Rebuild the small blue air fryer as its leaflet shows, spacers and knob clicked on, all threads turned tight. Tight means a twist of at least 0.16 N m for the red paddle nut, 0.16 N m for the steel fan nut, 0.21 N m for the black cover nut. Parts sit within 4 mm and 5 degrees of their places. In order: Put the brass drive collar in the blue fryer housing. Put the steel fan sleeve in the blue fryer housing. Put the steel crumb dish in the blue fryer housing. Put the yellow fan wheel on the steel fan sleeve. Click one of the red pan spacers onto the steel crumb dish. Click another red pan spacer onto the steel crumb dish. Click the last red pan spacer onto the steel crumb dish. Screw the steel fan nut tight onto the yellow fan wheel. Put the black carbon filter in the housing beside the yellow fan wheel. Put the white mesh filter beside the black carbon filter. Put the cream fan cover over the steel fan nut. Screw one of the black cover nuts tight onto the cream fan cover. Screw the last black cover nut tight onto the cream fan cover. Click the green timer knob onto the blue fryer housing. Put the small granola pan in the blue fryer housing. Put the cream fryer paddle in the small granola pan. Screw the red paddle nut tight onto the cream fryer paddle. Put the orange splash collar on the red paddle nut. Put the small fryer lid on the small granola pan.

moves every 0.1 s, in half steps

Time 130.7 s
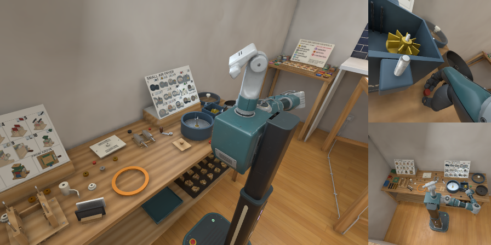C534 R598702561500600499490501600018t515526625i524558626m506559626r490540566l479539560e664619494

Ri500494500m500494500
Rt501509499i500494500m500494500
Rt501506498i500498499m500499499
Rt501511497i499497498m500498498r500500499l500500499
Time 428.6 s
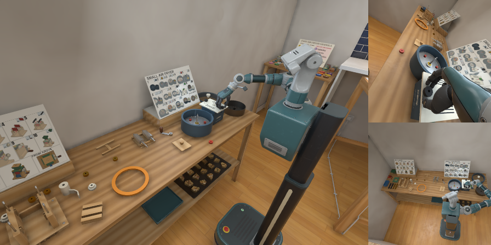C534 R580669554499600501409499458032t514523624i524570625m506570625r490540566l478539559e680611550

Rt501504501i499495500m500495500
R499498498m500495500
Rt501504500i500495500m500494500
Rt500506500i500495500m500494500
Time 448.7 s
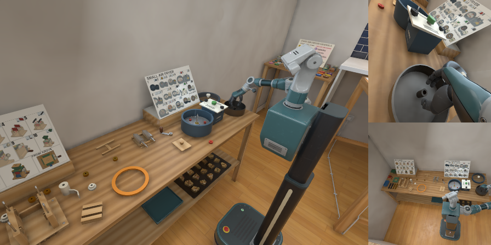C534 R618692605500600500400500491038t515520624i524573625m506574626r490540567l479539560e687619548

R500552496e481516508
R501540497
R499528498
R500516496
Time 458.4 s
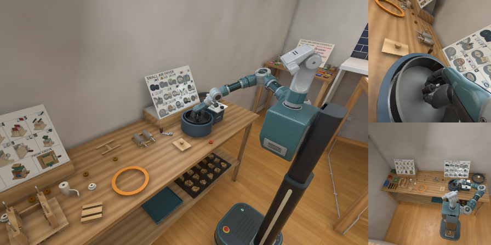C534 R536687534498600499401498490017t514533625i525566626m506563624r490543556l478542551e636608551

Rt500493500i500505500m500506500r500499501l500499501
Rt500491500i499506500m500508501r500499502l500500503
Ri499503500m500506501r500498506l500499504
Rt501496500i499499500m501502501r500499504l501498506
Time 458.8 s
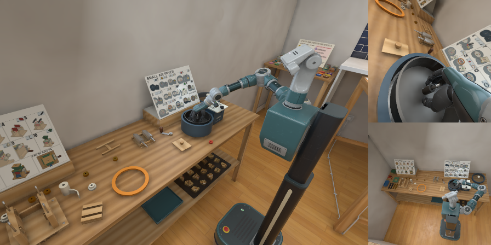C534 R536687534498600499401498490032t514524625i524571626m506570625r490541559l478541554e636608551

R500498496r500499507
R500484496r500499505l501499502
R500464496r500499504l500500502
R501438497
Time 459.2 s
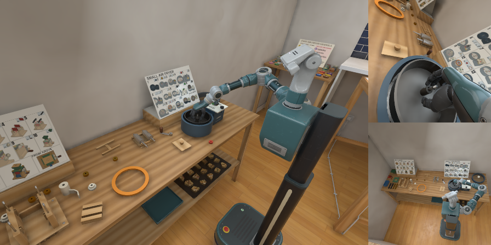C534 R536682534498600499401498490031t515524625i524569626m507570626r490540565l478540558e637607551

R501420497t500501500r500500501e512462497
R500408496l501500501
R500410496
R500422496
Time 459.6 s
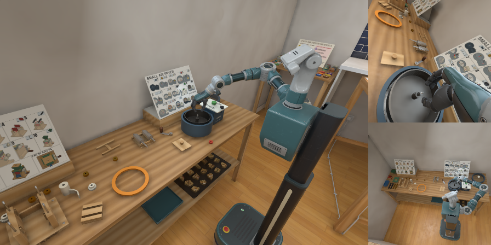C534 R536664534498600499401498490030t515525625i524569626m507570626r490540566l479540559e640599551

R501438497
R501464497
hold
R498498496
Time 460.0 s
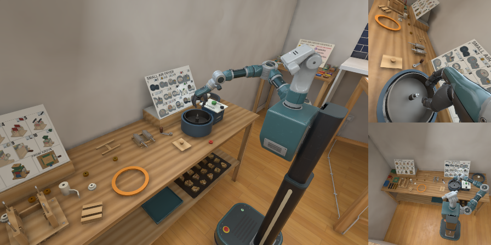C534 R536657534498600499401498490030t515525625i524569626m507570626r490540566l479540559e641596550

hold
hold
B500504500
B501510500
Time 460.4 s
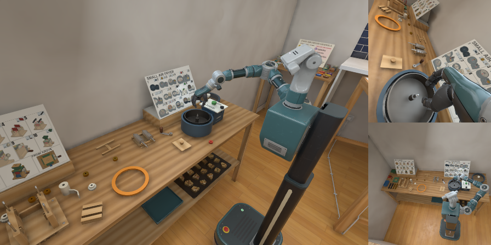C534 R535657534498600498401498490030t515525625i524569626m507570626r490540566l479540559e640596550

B502518500
B503526500
B503534500
B504540500
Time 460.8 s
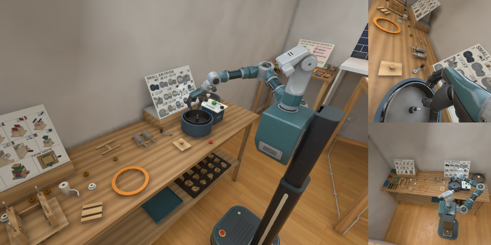C534 R526658526498600499401498490030t515525625i524569626m507570626r490540566l479540559e632596543

B505546500
B505552499
B506557499
B506561500
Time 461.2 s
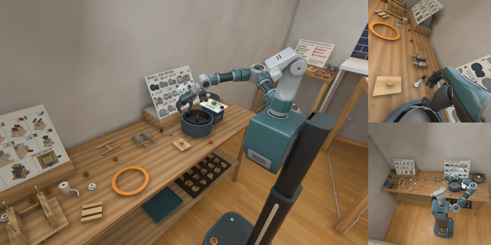C534 R509657512498600499401498490030t515525625i524569626m507570626r490540566l479540559e616596530

B507565500
B507569499
B507572499
B507573500
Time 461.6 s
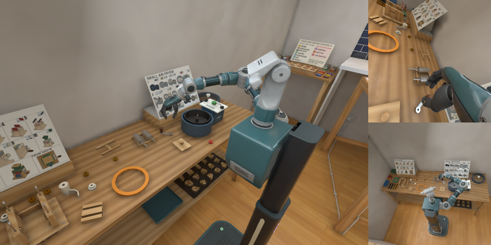C534 R486658493498600499400498490030t515525625i524569626m507570626r490540566l479540559e594596511

B507573500
B508573499
B508573499
B507572500
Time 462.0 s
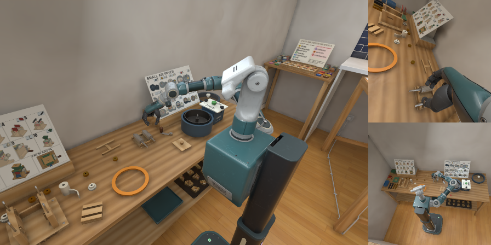C534 R463658474498600499400498490030t515525625i524569626m507570626r490540566l479540559e571596492

B507570500
B507566499
B506562499
B505558500
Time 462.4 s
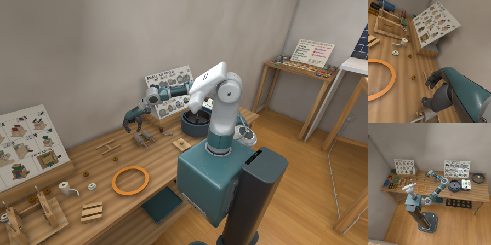C534 R441658456498600499400498491030t515525625i524569626m507570626r490540566l479540559e549596474

B505553500
B505547500
B504541500
B504535500
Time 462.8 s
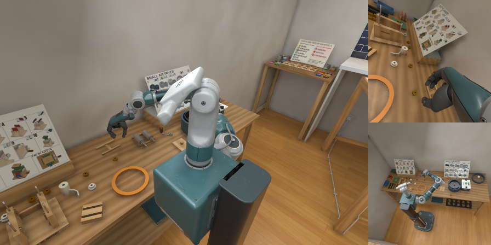C534 R426658444498600499400498490030t515525625i524569626m507570626r490540566l479540559e533596461

B503528499
B502520499
B501512500
hold
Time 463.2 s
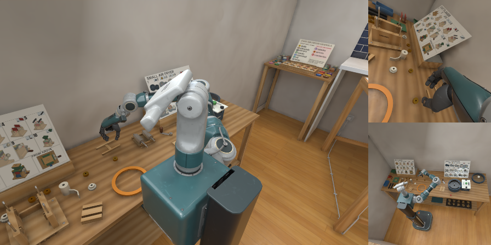C534 R421657439498600499400498491030t515525625i524569626m507570626r490540566l479540559e526596455

hold
hold
R483500479t500495500i500505500m500504500 B500501500
R464500459500502500500t500490500i500510500m500510500
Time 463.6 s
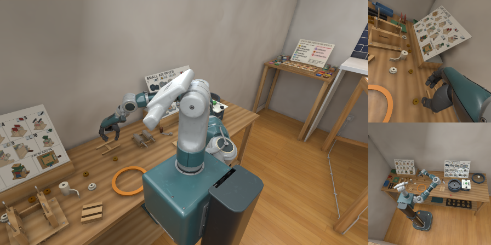C534 R419658437498600498400498491034t515522625i524571626m507571626r490540566l479540559e525596454

R443500439502504499500t500488500i500512500m500511500
R435498429502506499500e424480473
R430498423500506500500e417478465
R427498422500508500500
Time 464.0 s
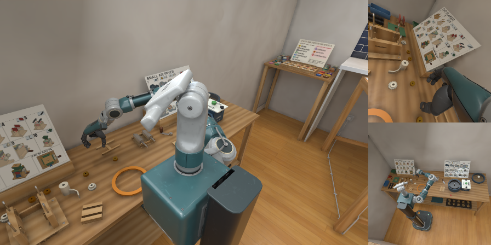C534 R405658422499600499400499495054t515512625i524581626m507581626r490540566l479540559e509592449

R426500420500508500500
R424500419502508499500
R426502418502510499500e413496440
R426506420500510500500e415500435
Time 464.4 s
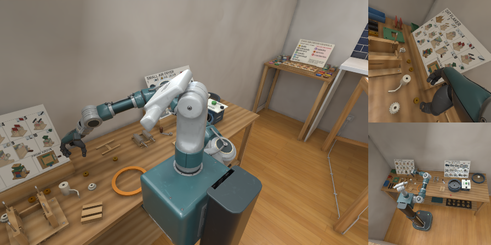C534 R389658406500600499400500502054t515512625i524581626m507581626r490540566l479540559e491591438

R428520423501508502500e421508433
R435538429501506502500e427536441
R449562443500506500500e439578462
R465578462500506500500e458602481
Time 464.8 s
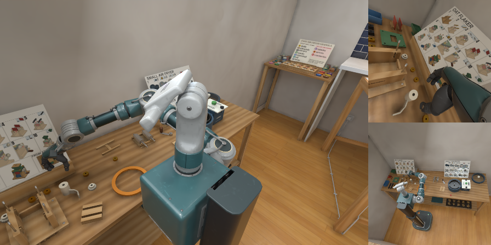C534 R376668393501600499400501506054t515512625i524581626m507581626r490540566l479540559e476598426

R484582483e479600496
R496574495501502502500e493590503
R502558499
R502542499e500556500
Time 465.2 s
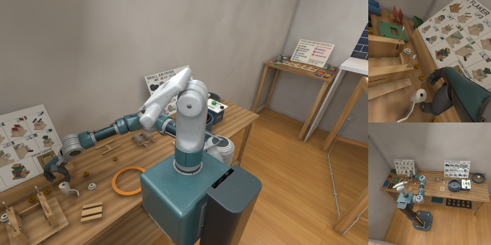C534 R374682392500600500400500508054t515512625i524581626m507581626r490540566l479540559e473616425

R502520499e500540500
hold
hold
hold
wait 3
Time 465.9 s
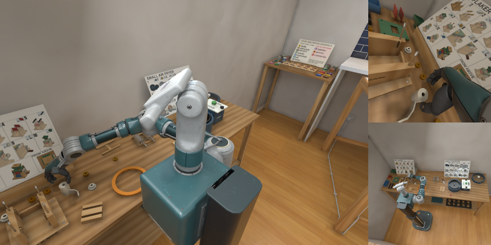C534 R375684392500600500400500508054t515512625i524581626m507581626r490540566l479540559e473621426

R504500500
hold
hold
hold
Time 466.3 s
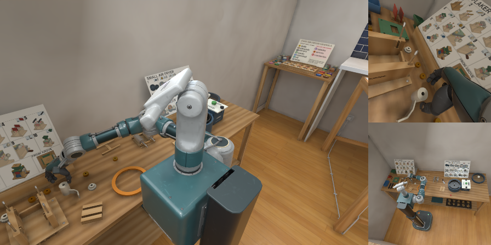C534 R375684392500600500400500508054t515512625i524581626m507581626r490540566l479540559e474621426

R502512499e497522497
R503526501e501544497
R503538501e503552497
R503536501502500499500e504546494
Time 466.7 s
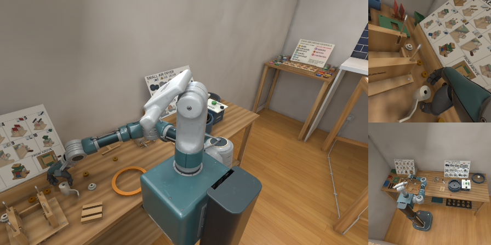C534 R375689393500600500400500508054t515512625i524581626m507581626r490540566l479540559e474627426

R503532497e501540491
R501520497e500522494
R501510497
hold
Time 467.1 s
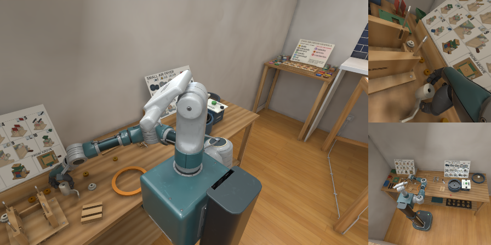C534 R375693393500600500400500507054t515512625i524581626m507581626r490540566l479540559e474632425

R501500497
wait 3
Rt500506500i500495500m500494500
hold
Rt500506500i500495500m500494500
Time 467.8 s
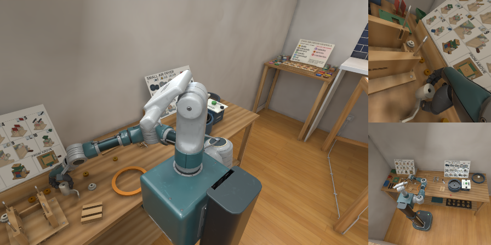C534 R375693392500600500400500507045t515517625i524577626m507576626r490540566l479540559e474632425

Rt500505500i500494500m500494500
Rt500504500i500494500m500494500
Rt500505500i500494500m500494500
Rt500505500i500494500m500494500
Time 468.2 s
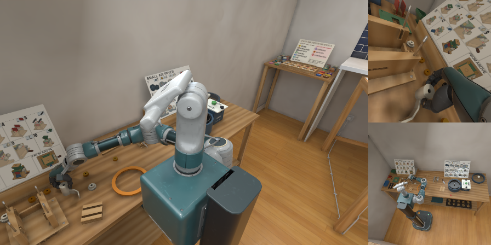C534 R375693392500600500400500507034t515522625i524571626m507570626r490540566l479540559e474632425

Rt500506500i500494500m500494500
Rt500501499i500494499m500499499
Rt500507498i499497499m500497498
Rt501516496i499494498m499493497r500500497l500500498
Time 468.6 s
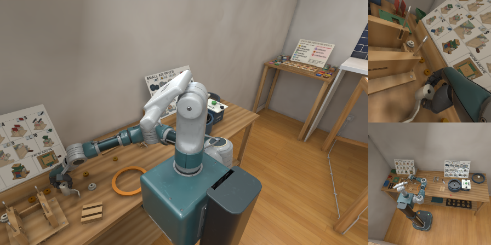C534 R375693393500600500400500507031t515522624i524568626m507568625r490540566l479540559e474632425

Rt502523495i499492498m499491497
R502490499t501517496i499493498m499492498r500500497l501500497
R502474499i499492498r500500497
R501448497r500500497l501501498
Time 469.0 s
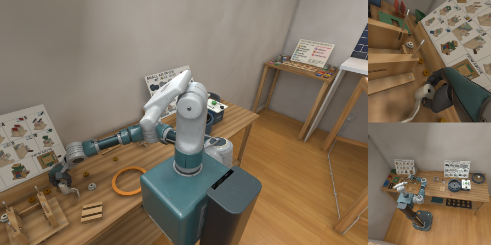C534 R375690393500600500400500508029t515524624i524568626m506567626r490540562l479540556e475631426

R501426497r500500497l500500498
R501406497e499450507
R503398497m501494498r500500497l500500498e498444505
R504392498500498500500e497442503
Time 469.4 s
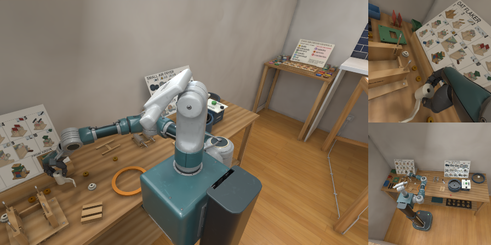C534 R375671393500600501400500507028t515524624i524568626m506566625r490540559l479540554e475622427

R504392500500494500500
R516398513500490500500i498491498r500501498l500501498
R534412531500486500500
R554434554499482498500t502517496i498490497
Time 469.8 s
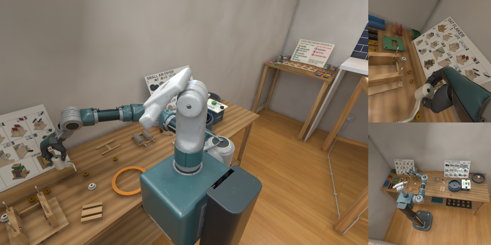C534 R380651397500600501400500499028t515524624i524568626m507566625r490541557l478541552e478612431

R568456565499480498500t502518495m499493497r499501499l500501499e565488558
R574476571498476501500t502520495i498488497m499492497e575502562
R576490575498474501500t503522494i498488497m500491497r499502499
R576496577499474498500
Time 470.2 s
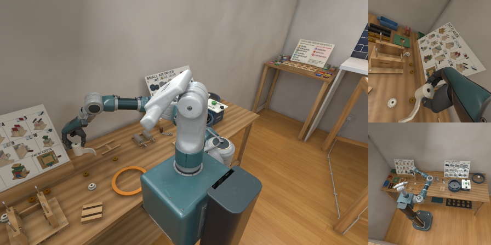C534 R395646413500600500402499482028t515525624i524568625m506566625r490542556l478542551e493612444

R576502575499472498500
R575500573499470498500t502521494
R575500573499470498500e568518531
R576500575500470500500e564512526
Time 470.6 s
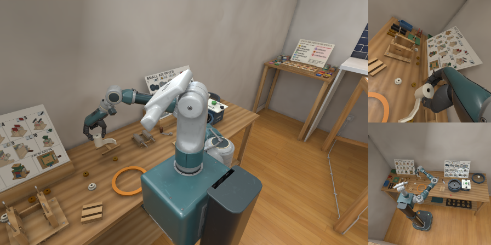C534 R411646429500600499408500461028t515525624i524568625m506566625r490543556l478542551e509617452

R576500575500470500500
R576500575501470497500
R573500574501470497500
R573500574499470498500
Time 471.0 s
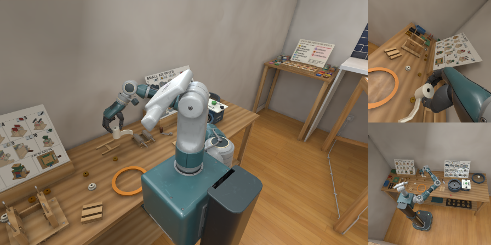C534 R427646445500600499418500442028t515525624i524568625m506566625r490543556l478542551e521620456

R575500573499472498500e540502508
R575498573502472499500
R575498573502474499500
R575500573499476498500
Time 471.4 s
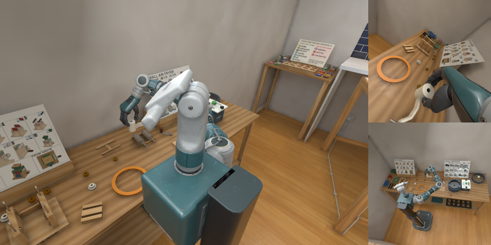C534 R443646462500600499431500427028t515525624i524568625m506566625r490543556l478542551e530620457

R575500573499476498500
R572500570501480497500e518488501
R567500564501484497500
R557498555502486499500
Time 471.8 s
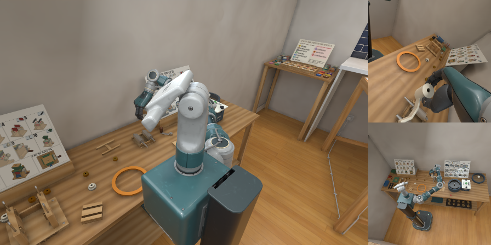C534 R458646476501600499442499419028t515525624i524568625m506566625r490543556l478542551e534619458

R545498542502490499500
R528498527501494497500
R513498510
hold
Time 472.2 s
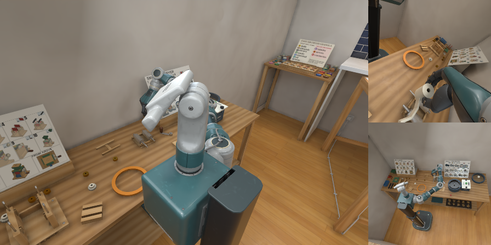C534 R463646482501600499445500416028t515525624i524568625m506566625r490543556l478542551e534618458

hold
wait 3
R498498494
hold
hold
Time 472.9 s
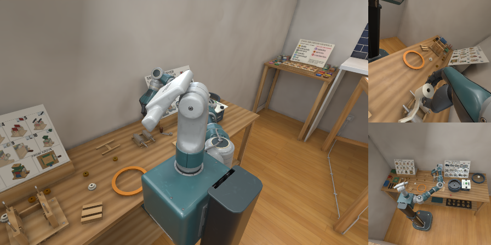C534 R463646482502600499445500416028t515525624i524568625m506566625r490543556l478542551e534618458

hold
B500499500
B500496500
B499491500
B497485500
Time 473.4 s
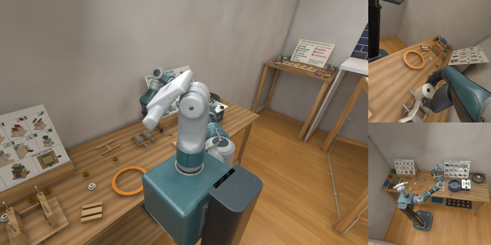C534 R464646482502600499445500416028t515525624i524568625m506566625r490543556l478542551e535618459

B496478500
B495472500
B494467500
B493462501
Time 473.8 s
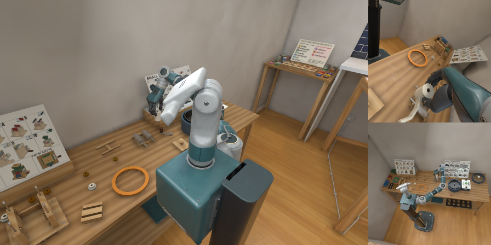C534 R473646489502600499445500416028t515525624i524568625m506566625r490543556l478542551e545618465

B493458501
R500498496 B492454501
B491452500
B491450500
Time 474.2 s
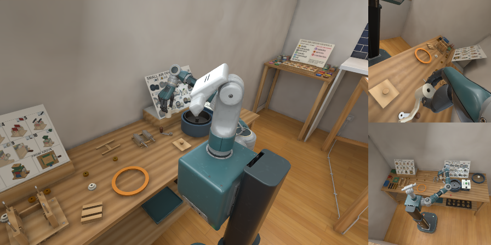C534 R488646500502600499445500416028t515525624i524568625m506566625r490543556l478542551e560618476

B491448500
B491447501
B491448501
B491449501
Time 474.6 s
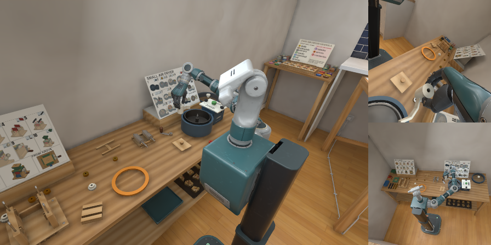C534 R506646513502600499445500416028t515525624i524568625m506566625r490543556l478542551e578618489

B491451501
B491453501
B492457500
B493461500
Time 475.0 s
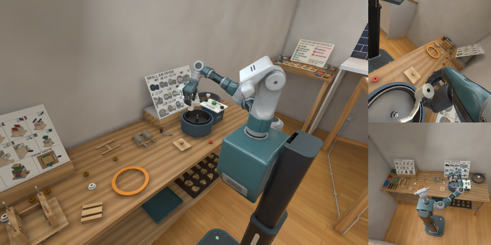C534 R523646524502600499446500416028t515525624i524568625m506566625r490543556l478542551e594618501

B494466500
B495471501
B496476501
B497482500
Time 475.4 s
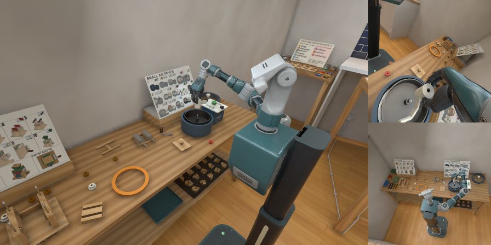C534 R533646532502600499446500416028t515525624i524568625m506566625r490543556l478542551e605618508

B498489500
hold
hold
hold
